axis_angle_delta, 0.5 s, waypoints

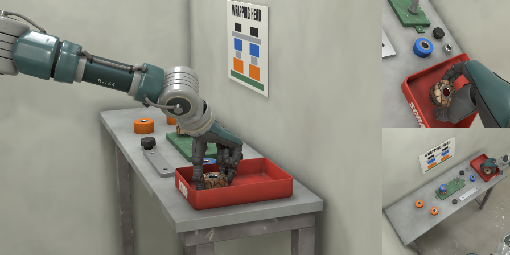R 387 -645 27, -1 0 -100, 99 17 -1, 60, tips 15 8 125, 24 83 126, 7 84 126, -10 41 57, -22 41 51. Base. Camera -349 -1557 455, 58 77 -26, 79 -61 -3

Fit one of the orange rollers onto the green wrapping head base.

position: 0.9 2.8 5.5; gripper: 6.7; thumb: 0.0 -0.3 0.0; index: 0.0 0.3 0.0; middle: 0.0 0.4 0.0; ring: 0.0 -0.1 0.6; little: 0.1 -0.2 0.8
